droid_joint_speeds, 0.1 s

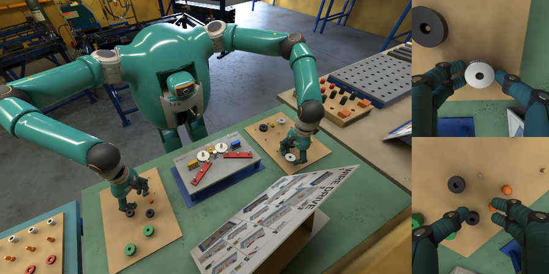R joints 92 77 -92 104 99 -72 -90, 445 -312 66, -1 0 -100, -69 72 1, 29, tips 0 -24 145, 12 22 147, -12 22 147. L joints 86 56 -86 75 -84 75 30, 546 272 17, -1 0 -100, 100 -9 -1, 37, tips 0 27 145, 12 -27 147, -12 -26 147. Torso joints 485. Base. Camera 809 -193 650, -62 26 -74, 46 89 -7

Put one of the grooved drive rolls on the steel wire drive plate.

[0.00, 0.00, 0.00, -0.01, 0.00, 0.00, -0.01, 0.77, 0.000, 0.000, 0.000, 0.000, 0.000, 0.000, 0.000, 0.000, 0.000, 0.00, -0.01, 0.00, -0.01, 0.00, 0.00, -0.01, 0.84, 0.000, 0.000, 0.000, 0.000, 0.000, 0.000, 0.000, 0.000, 0.000, 0.000, 0.000, 0.000, 0.00]
